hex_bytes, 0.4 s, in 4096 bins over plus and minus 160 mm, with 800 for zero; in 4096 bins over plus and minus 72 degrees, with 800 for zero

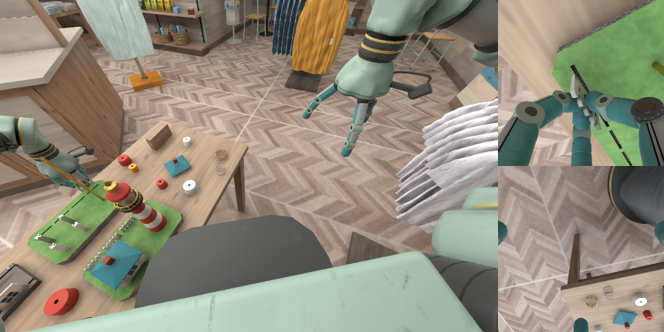R 217 257 323, 0 100 0, -92 0 -39, 142, tips 0 -82 147, 71 41 147, -71 41 147. L -623 532 332, -2 100 -6, 95 0 -33, 0, tips 0 13 144, 5 -2 145, -5 -2 145. Base. Camera 1339, 0 79 62, 100 0 0

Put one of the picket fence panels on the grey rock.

80080080080080080000080080080080080080080080080081080281F8027FF820E38800800800800800800800800800800800800
